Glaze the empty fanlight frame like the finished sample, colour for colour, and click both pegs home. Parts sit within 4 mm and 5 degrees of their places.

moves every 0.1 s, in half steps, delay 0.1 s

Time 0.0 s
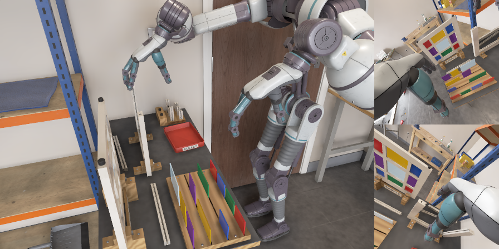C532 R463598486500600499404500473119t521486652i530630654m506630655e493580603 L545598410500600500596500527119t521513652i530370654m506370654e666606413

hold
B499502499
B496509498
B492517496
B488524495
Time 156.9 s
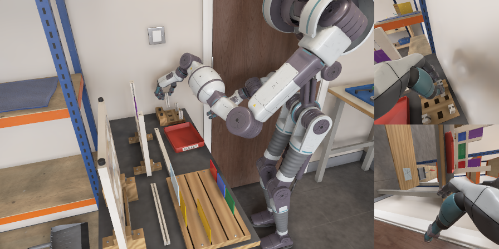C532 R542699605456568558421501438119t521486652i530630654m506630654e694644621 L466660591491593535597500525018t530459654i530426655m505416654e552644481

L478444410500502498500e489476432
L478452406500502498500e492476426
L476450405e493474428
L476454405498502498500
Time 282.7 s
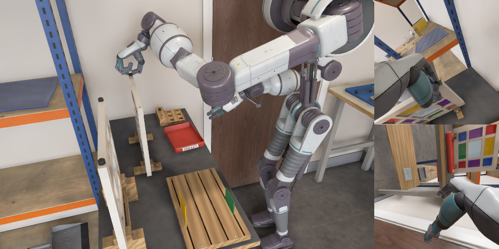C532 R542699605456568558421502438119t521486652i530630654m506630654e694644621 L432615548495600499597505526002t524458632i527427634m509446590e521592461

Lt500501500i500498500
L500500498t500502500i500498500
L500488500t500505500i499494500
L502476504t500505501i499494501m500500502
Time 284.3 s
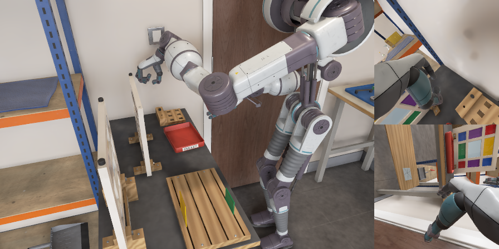C532 R542699605456568558421502438119t521486652i530630654m506630654e694645621 L450644578495600500599505490012t524465633i526419635m509446593e525607471

L519592546502504500500e517542530
L521594546502506500500e517544532
L519592546500506500500e517542534
L521592544500506500500e519540536
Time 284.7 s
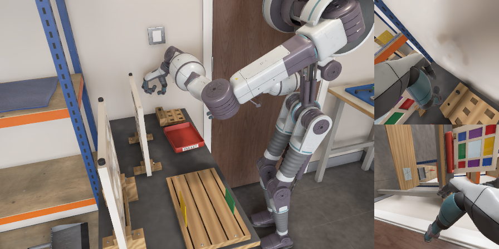C532 R542699605456568558421502438119t521486652i530630654m506630654e694645621 L454664588495600500599505486012t524465633i526419635m509446593e528616478

L515582536e519534528
L512574524e518530522
L506560512500502500500
L504542504
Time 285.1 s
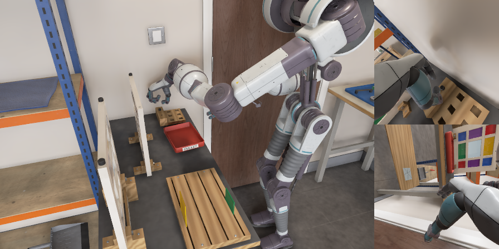C532 R542699605456568558421502438119t521486652i530630654m506630654e694644621 L456680594496600500599504484013t524465633i526419635m509446593e532622484

L500520500
L500512500
L500504500
hold
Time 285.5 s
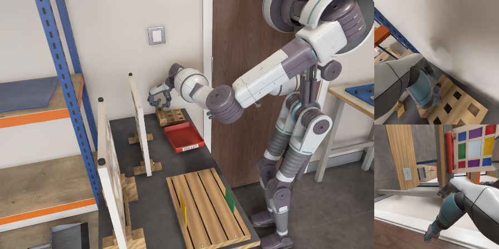C532 R542699605456568558421502438119t521486652i530630654m506630654e694645621 L456683594495600500599505484013t524465633i526419635m509446593e533624484

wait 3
L498512498502500500500
L498522498502498500500
L498526498
L498520500
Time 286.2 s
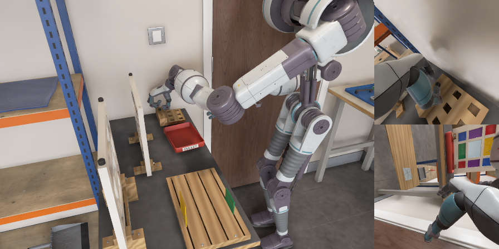C532 R542699605456568558421502438119t521486652i530630654m506630654e694644621 L456686594495600501599505485013t524465633i526419635m509446593e534625484

L500514500
hold
hold
Lt501501501
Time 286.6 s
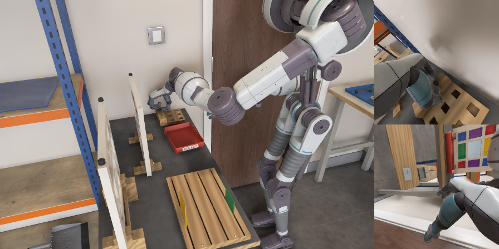C532 R542699605456568558421502438119t521486652i530630654m506630654e694645621 L455688594495600501599505485012t524465632i526419635m509446593e534626485

Lt501499501i500501500
Lt501496501i501505500
hold
Li500505500
Li500505500
Lt500499500
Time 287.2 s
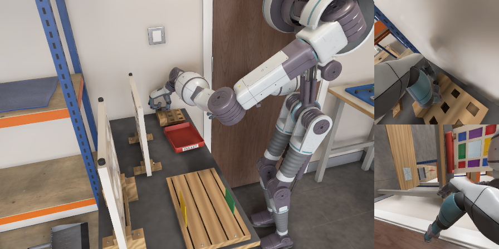C532 R542699605456568558421502438119t521486652i530630654m506630654e694644621 L456688594495600501599505485006t524461633i526424635m509446593e534626485

Lt500498500i501505500
Lt500497500i500499500
Lt500500501
Lt500496498i500504498m500500499
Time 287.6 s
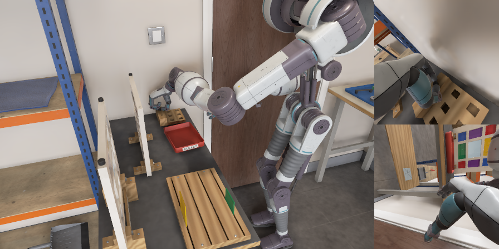C532 R542699605456568558421502438119t521486652i530630654m506630654e694644621 L455688594495600501599505485003t524460633i527426635m509446593e534626485

Lt501492497i502510496m500500496
Lt502488494i503514493
Li502512494m500500496
Lt502488495i502513494m500500496
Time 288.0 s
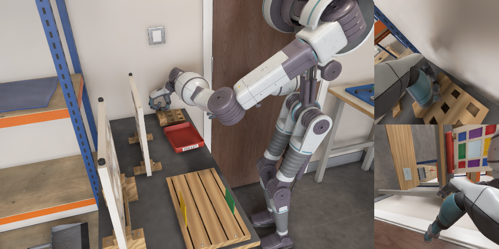C532 R542699605456568558421502438119t521486652i530630654m506630654e694644621 L455688594495600501599505485001t524458632i528428634m509446589e534626485

Lm500500496
Lm500500496
Lm500500496
hold
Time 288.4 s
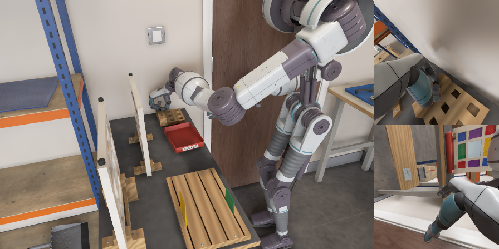C532 R542699605456568558421502438119t521486652i530630654m506630654e694645621 L455688594495600501599505485001t524458632i527428635m509446584e534626485

Lm500500496
hold
hold
Lm500499498
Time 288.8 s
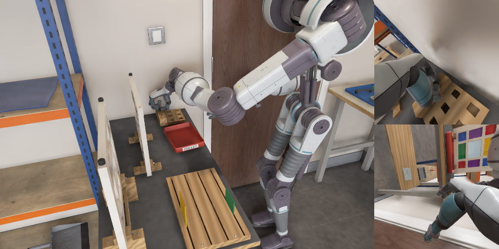C532 R542699605456568558421502438119t521486652i530630654m506630654e694644621 L455688594495600501599505485001t524458632i527428635m509446580e534626485

hold
hold
L500494500
L500484500e494490494
L500472500e490486492
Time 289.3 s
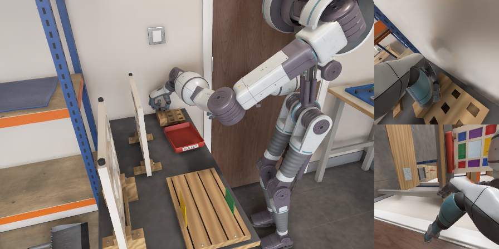C532 R542699605456568558421502438119t521486652i530630654m506630654e694644621 L455686594495600501599505485002t524458633i527428635m509445578e534625484

L500468500e492486494
L500470500e494488496
L500470500e494488496
L502472500500500500500e494490496
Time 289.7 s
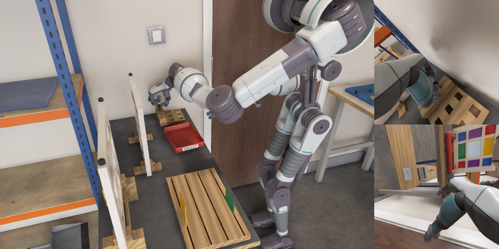C532 R542698605456568558421502438119t521486652i530630654m506630654e694645621 L455680594495600501599505485002t524458633i527428635m509445578e532622483

L502472500e492490496
L500464498e490486492
L500456488e490484486
L503442466500498500500e493480464
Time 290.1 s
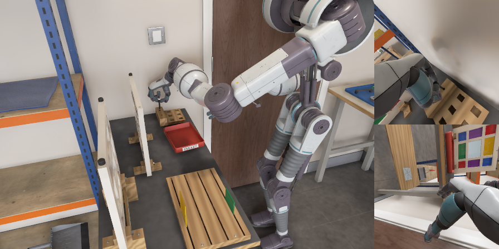C532 R542699605456568558421502438119t521486652i530630654m506630654e694644621 L456672593494600501599506485002t524458633i527428635m509445578e530620481

L507432440e495476442
L510428426500496498500e497474430
L512424420500496498500e499472428
L510426418498494498500e501472428
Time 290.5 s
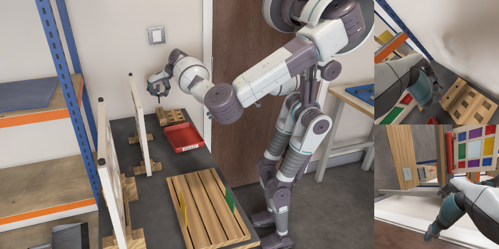C532 R542699605456568558421502438119t521486652i530630654m506630654e694644621 L458656579494600502599506487002t524458633i527428635m509445578e530615467

L510426416498494498500e503470428
L508428414498494498500e507468428
L508430412498494500500e511466428
L506434410500492500500e513468430
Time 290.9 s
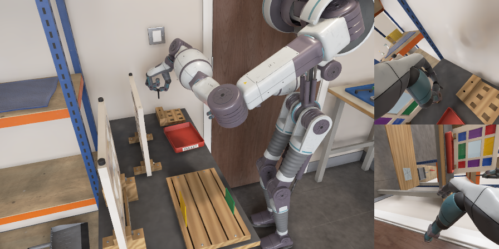C532 R542698605456568558421501438119t521486652i530630654m506630654e694645621 L460640560494600501599506492002t524458633i527428635m509445578e532608451

L506436408500490498500e515468432
L504438406498490498500e517468434
L502438406498490498500e519466434
L498446404500490498500e523468434
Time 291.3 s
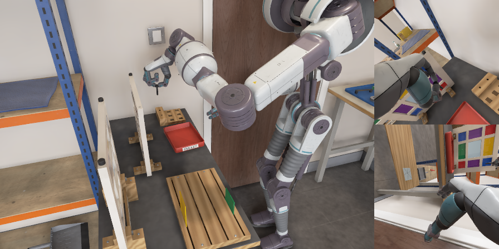C532 R542699605456568558421502438119t521486652i530630654m506630654e694644621 L461627540494600500600506499002t524458633i527428635m509445578e536601437

L494446402500488498500e525468435
L492448400498488498500e529468439
L490452398498488500500e531470441
L486456398500488500500e533470441
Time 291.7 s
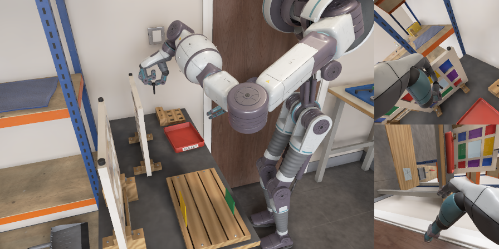C532 R542698605456568558421501438119t521486652i530630654m506630654e694645621 L460615519494600500600506508002t524458633i527428635m509445578e543595423

L486462398500488498500e535472445
L484458398500488500500e535470449
L482458398498488500500e535470451
L482464398498488500500e535474455
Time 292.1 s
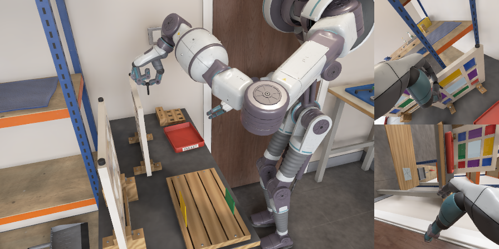C532 R542699605456568558421502438119t521486652i530630654m506630654e694644621 L457607497494600499598506517002t524458633i527428635m509445578e551589411

L484460400500488500500e535474457
L486466408500488500500e533476463
L486478422500490500500e527482471
L489500446498494500500
